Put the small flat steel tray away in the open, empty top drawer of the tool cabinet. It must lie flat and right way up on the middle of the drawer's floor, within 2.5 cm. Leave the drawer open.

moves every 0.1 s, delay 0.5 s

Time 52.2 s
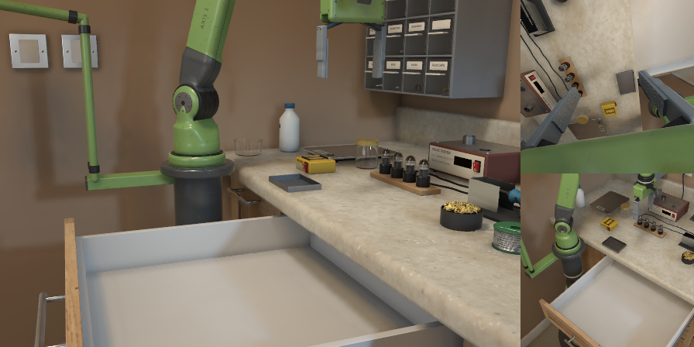C512 R544503502500600500406500466104

hold
R498502502
R494506506
R490511511
R485516515
R481522520
R476528524
R475533526
R474537526
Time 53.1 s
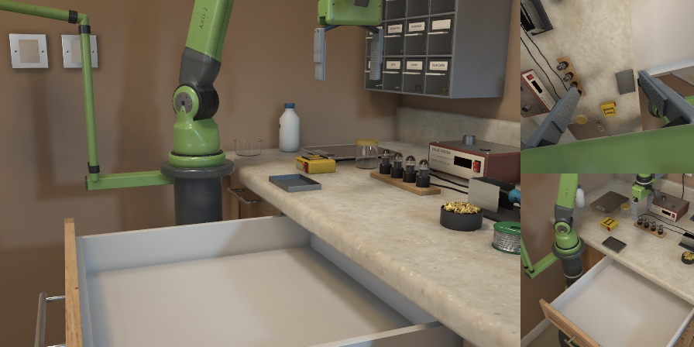C512 R542505504500600500406500466104

R476540524
R478544523
R482545519
R485545515
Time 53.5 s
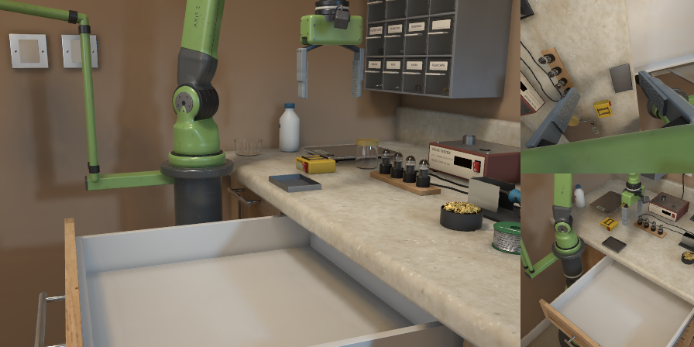C512 R533516513500600500406500466104

R489541511
R493535507
R496527504
R498519502
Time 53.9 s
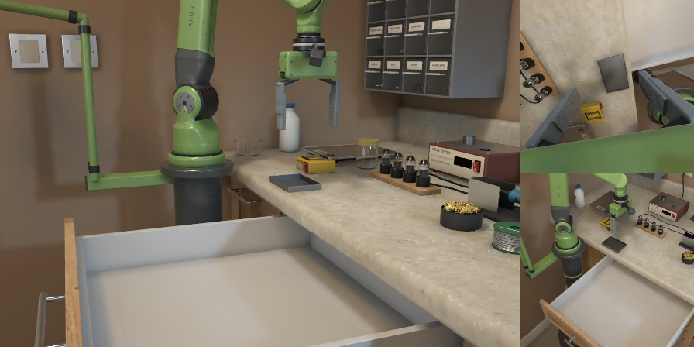C512 R525533522500600500406500466104

R499511501
hold
hold
R500501500500500500490
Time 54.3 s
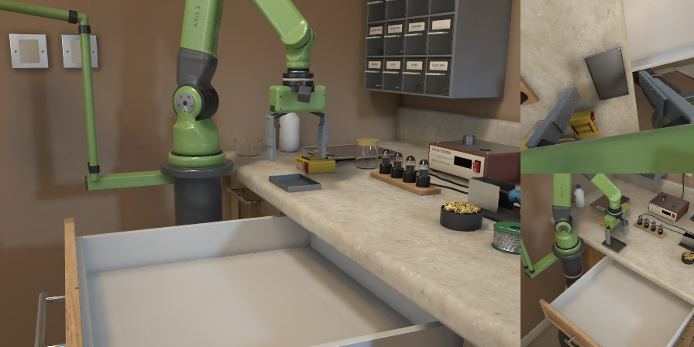C512 R521548526500600500406500466104

R499506502
R498511503500500500485
R498517503
R499521503
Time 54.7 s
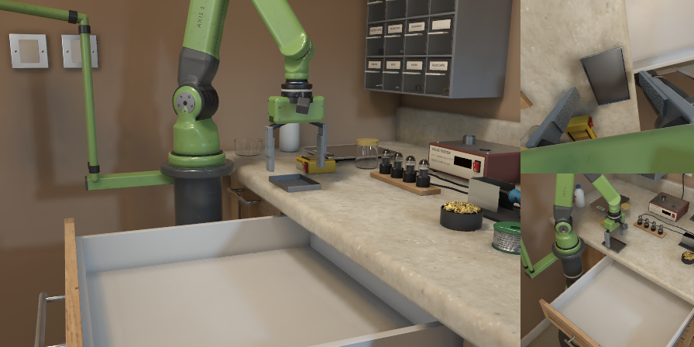C512 R521551526500600500406500466104

R499519502
R500513500
R500506500
hold
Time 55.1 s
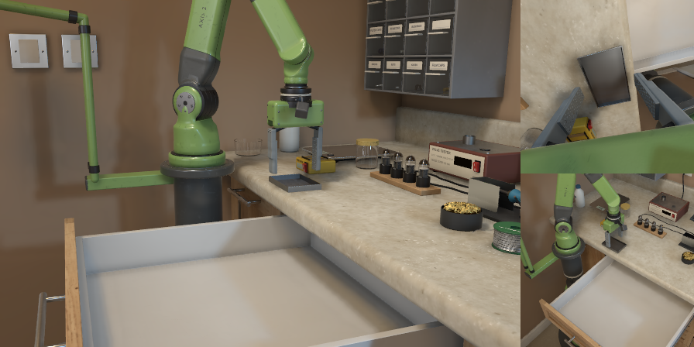C512 R521555527500600500406500466087

R500500500
R500500500500500500476
hold
hold
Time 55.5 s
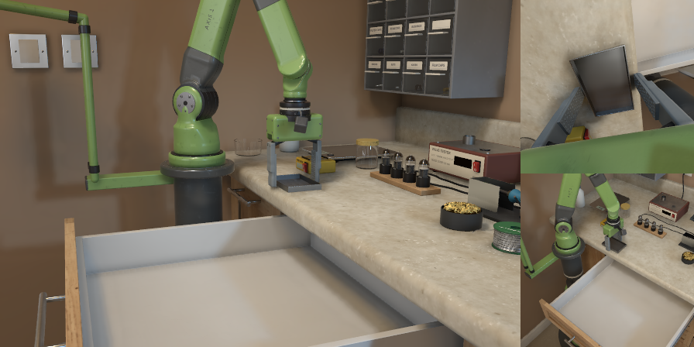C512 R520560527500600500406500466087

hold
hold
hold
hold
hold
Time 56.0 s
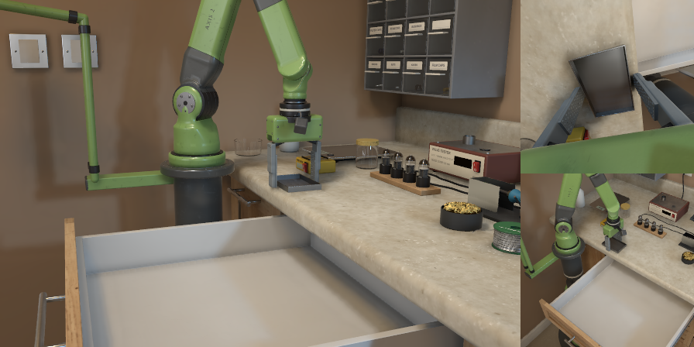C512 R520560527500600500406500466075

R500493499
R500485497
R497476491
R494473483
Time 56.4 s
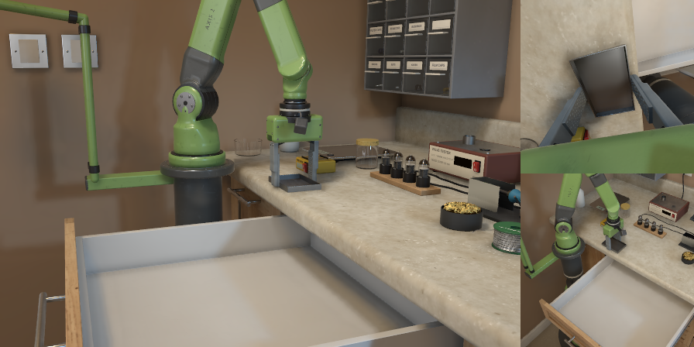C512 R520560527500600500406500466074

R489476468
R485484455
R482492446
R480498443
R480500443
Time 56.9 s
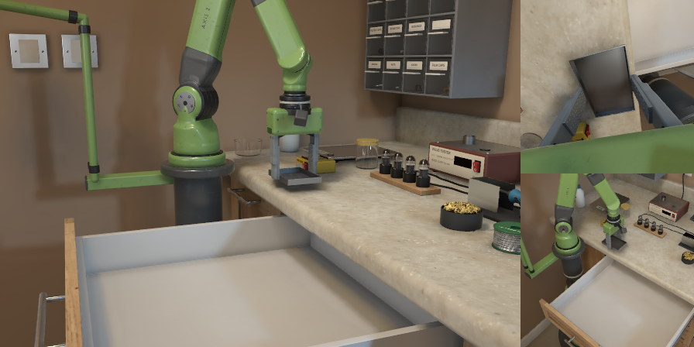C512 R520554525500600500406500466074

R480501443
R481504443
R481508443
R481514445
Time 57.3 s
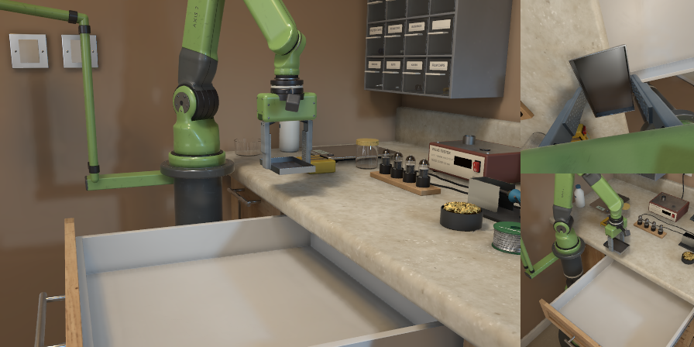C512 R514548507501600501406501466074

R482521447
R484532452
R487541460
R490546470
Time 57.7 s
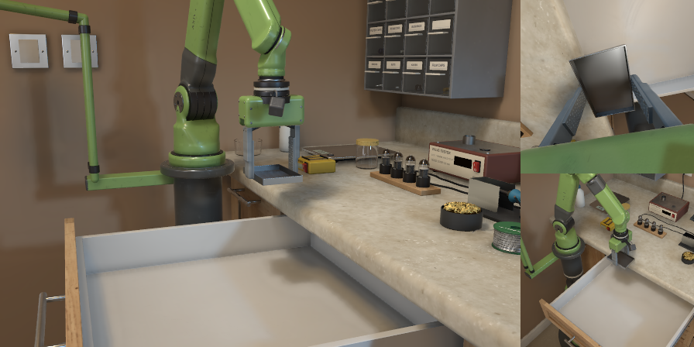C512 R506549485500600501406501466074

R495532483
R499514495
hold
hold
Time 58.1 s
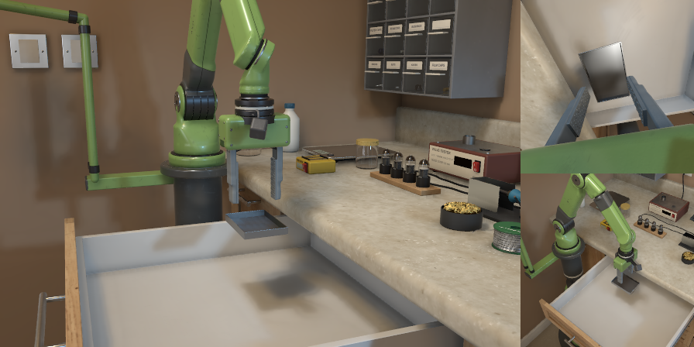C512 R499558465500600501406501466063

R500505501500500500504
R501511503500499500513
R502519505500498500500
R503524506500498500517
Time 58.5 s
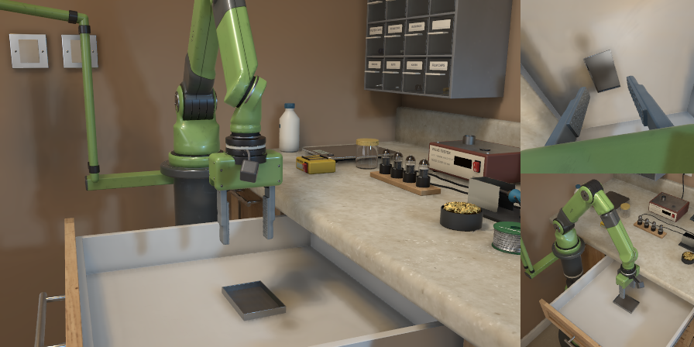C512 R497568459500600500406500466063

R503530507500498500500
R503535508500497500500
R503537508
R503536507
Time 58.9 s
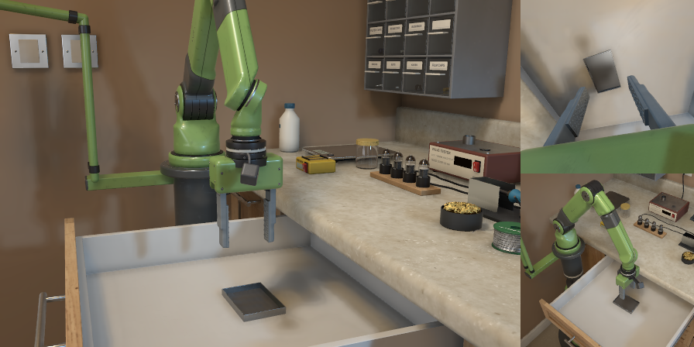C512 R497571459500600500406500465076

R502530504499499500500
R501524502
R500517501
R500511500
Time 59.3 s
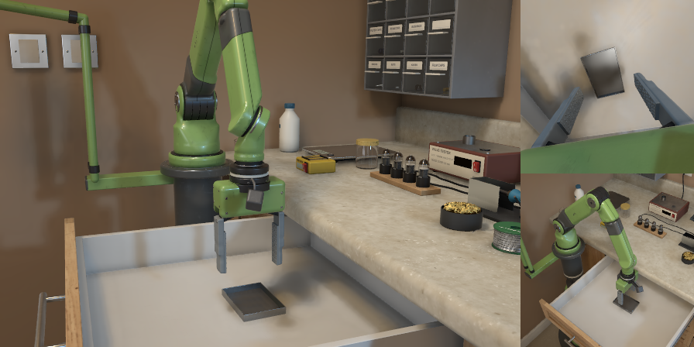C512 R498584462500600500407500462087

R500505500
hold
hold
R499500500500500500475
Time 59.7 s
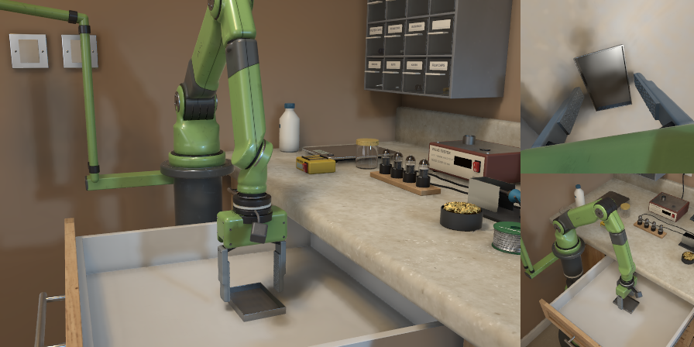C512 R499596464500600500408500461088

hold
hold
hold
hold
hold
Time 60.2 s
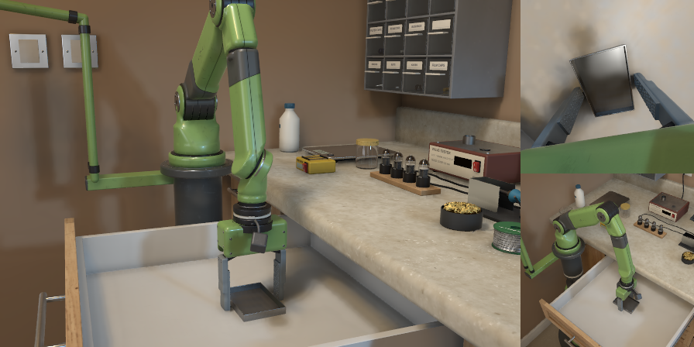C512 R499597464500600499408500461087

hold
hold
R500493498500501500500
R499487495
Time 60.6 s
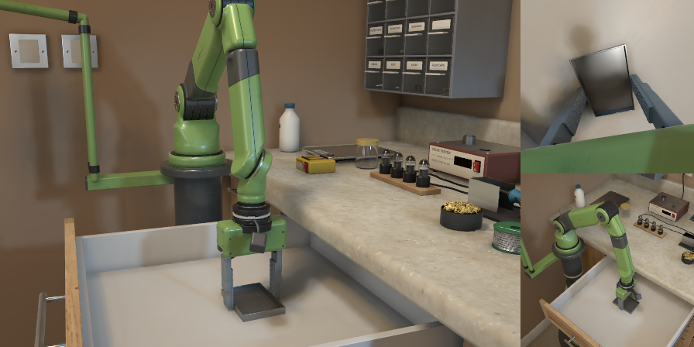C512 R499598464500600500408500461074

R495487486500503500500
R492494479501504500500
R493503481500504500500
R495509488
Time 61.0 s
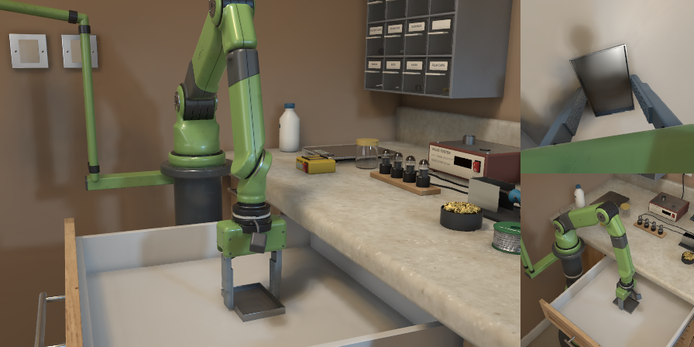C512 R499597464500600500408500461074

R498511495
R499509497
hold
R500502500
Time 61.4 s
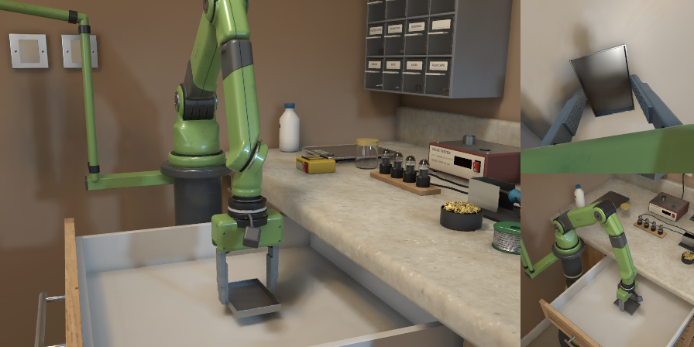C512 R496594457500600500406500466074

hold
hold
R500501500500500500513
hold
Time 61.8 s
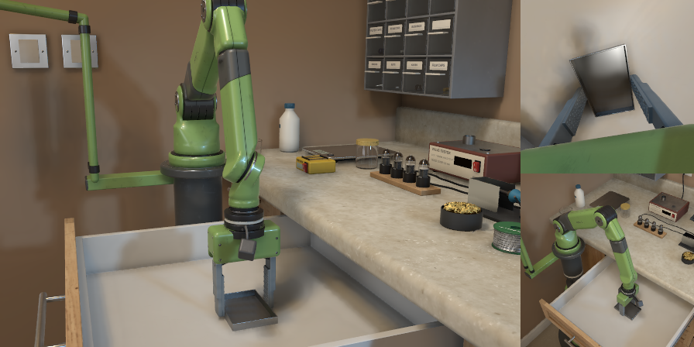C512 R496598456500600500406500466074

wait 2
R500496500
R500490500
R500479500500500500508
R500468501
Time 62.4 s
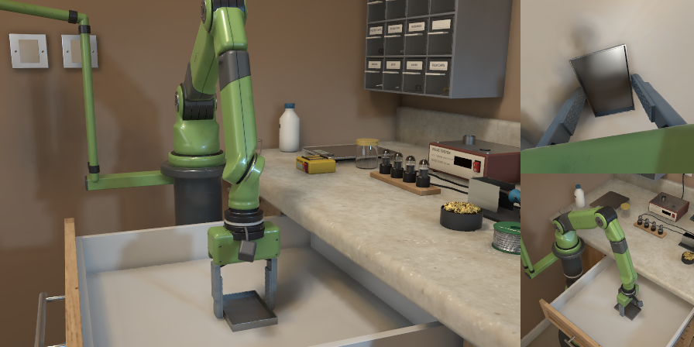C512 R496598456500600500406500466087

R500458500500500500517
R500451500
R500449500
R500453500
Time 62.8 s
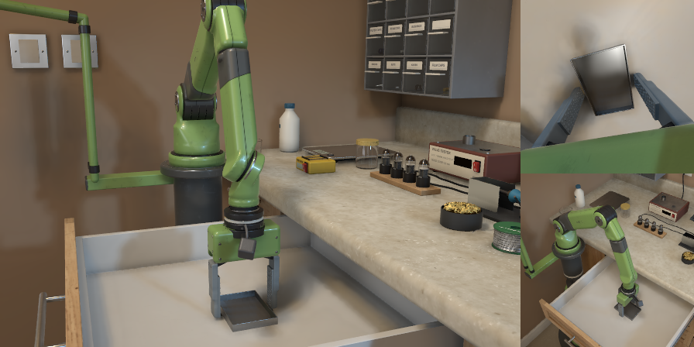C512 R496595456500600500406500466087

R500462500
R500473500
R500484500
R500493500
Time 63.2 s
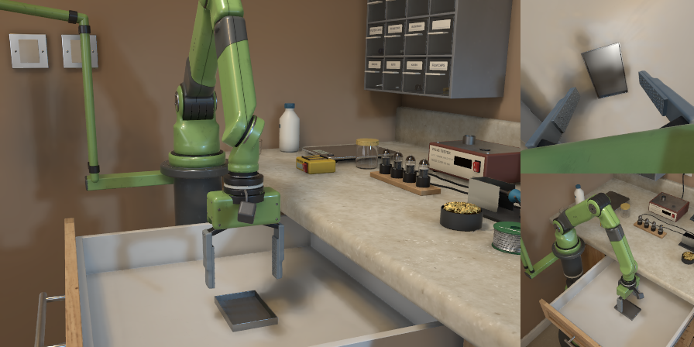C512 R496578456500600499406500466104

hold
hold
hold
hold
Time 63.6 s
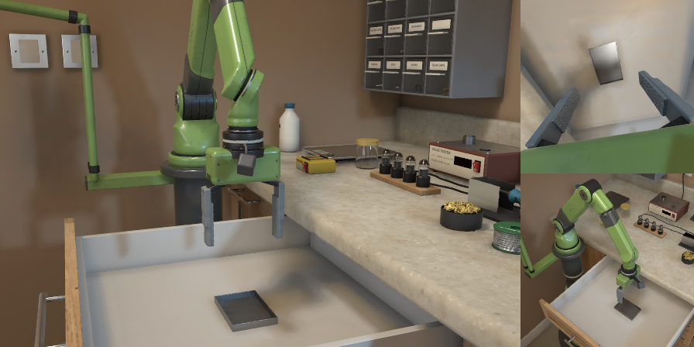C512 R496564456500600500406500466104

hold
hold
hold
hold
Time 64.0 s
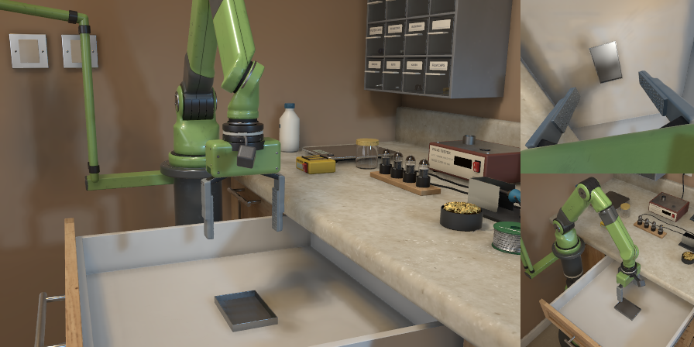C512 R496563456500600500406500466104

hold
hold
hold
hold
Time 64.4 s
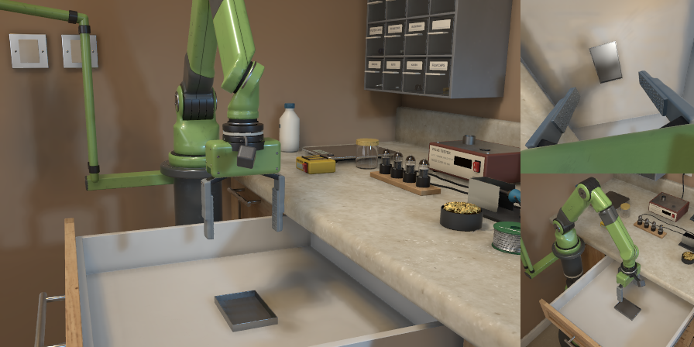C512 R496563456500600500406500466104

hold
hold
hold
hold
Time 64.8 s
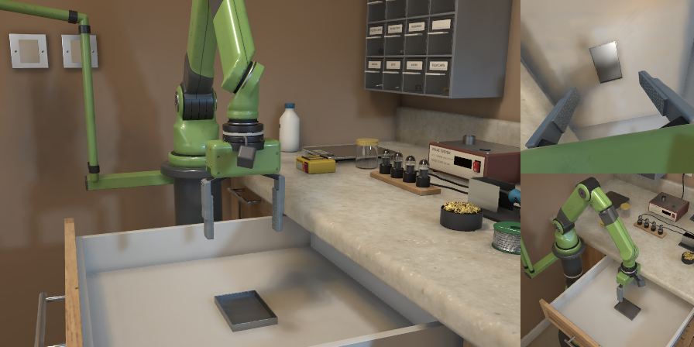C512 R496563456500600500406500466104

done
